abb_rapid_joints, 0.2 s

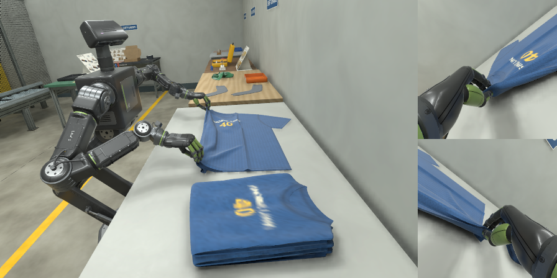R joints -16 57 5 139 -164 56 -133, 429 -310 60, 46 0 -89, 89 -1 46, 0, tips 16 45 122, 20 60 126, 3 58 126, -12 51 121, -28 52 109. L joints 38 87 -63 138 1 -50 88, 433 307 58, 45 0 -89, -89 1 -45, 0, tips 17 -44 122, 22 -60 127, 4 -56 125, -13 -51 122, -27 -52 109. Torso joints 329. Base. Camera 542 -1119 503, -7 91 -41, 100 4 -8
T_ROB_R: MoveAbsJ [-15.7,57.3,5.4,138.9,-163.7,56.0,-132.6], vmax, fine, tool0;
T_ROB_R: g_MoveTo 0.0;
T_ROB_R: Set_thumb [16.3,44.8,121.8];
T_ROB_R: Set_index [20.2,60.3,126.5];
T_ROB_R: Set_middle [3.2,58.4,126.2];
T_ROB_R: Set_ring [-12.4,51.1,121.3];
T_ROB_R: Set_little [-28.0,52.5,109.5];
T_ROB_L: MoveAbsJ [37.6,87.4,-62.6,137.9,1.4,-50.1,87.7], vmax, fine, tool0;
T_ROB_L: g_MoveTo 0.0;
T_ROB_L: Set_thumb [17.5,-44.4,122.0];
T_ROB_L: Set_index [22.5,-59.6,126.6];
T_ROB_L: Set_middle [3.6,-56.4,125.2];
T_ROB_L: Set_ring [-12.7,-50.8,122.2];
T_ROB_L: Set_little [-27.3,-52.0,109.2];
Set_torso [328.7];
Set_base [0.0,0.0,0.0];

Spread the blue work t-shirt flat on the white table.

T_ROB_R: MoveAbsJ [-19.3,49.0,9.4,140.1,-163.6,55.9,-141.2], vmax, fine, tool0;
T_ROB_R: Set_thumb [18.8,69.1,108.6];
T_ROB_R: Set_index [19.3,38.8,117.8];
T_ROB_R: Set_middle [4.3,48.2,121.4];
T_ROB_R: Set_ring [-12.4,50.9,121.3];
T_ROB_R: Set_little [-28.0,52.4,109.5];
T_ROB_L: MoveAbsJ [35.0,88.9,-64.5,139.2,-5.3,-50.2,92.7], vmax, fine, tool0;
T_ROB_L: g_MoveTo 0.1;
T_ROB_L: Set_thumb [19.2,-69.3,108.8];
T_ROB_L: Set_index [19.8,-37.7,117.5];
T_ROB_L: Set_middle [4.4,-46.8,120.9];
T_ROB_L: Set_ring [-12.6,-51.0,121.9];
T_ROB_L: Set_little [-27.2,-51.9,109.2];
